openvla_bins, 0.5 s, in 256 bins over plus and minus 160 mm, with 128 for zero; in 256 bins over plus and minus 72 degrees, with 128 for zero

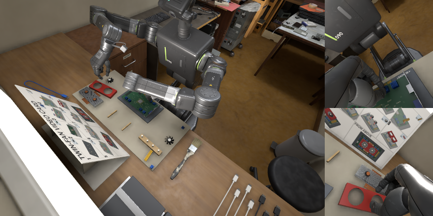R -309 -171 844, -9 58 81, -66 57 -49, 10, tips 15 29 124, 15 64 126, 6 44 74, -10 40 66, -21 39 60. L -63 -51 865, -8 58 81, -61 61 -50, 0, tips 15 -40 124, 16 -54 125, 6 -44 72, -10 -40 64, -22 -39 58. Base. Camera 1531, 9 -58 -81

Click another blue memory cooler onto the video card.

128 128 128 128 128 128 27 128 128 128 128 128 128 128 128 128 128 128 128 128 128 128 128 131 132 128 128 128 0 129 118 125 130 138 125 128 128 126 128 128 126 128 128 126 128 128 128
